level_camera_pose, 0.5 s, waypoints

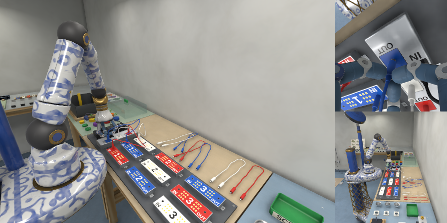R -331 469 789, 10 98 -14, 37 10 93, 11, tips 0 -15 132, 9 5 128, -12 11 133. Base. Camera 538, 1 37 93, 100 -1 0
R417617447510598486537510593011t500500500i500500500m500500500 B500500500

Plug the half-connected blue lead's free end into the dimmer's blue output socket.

R418616447499600500536501593001t500508500i498499504m504493500
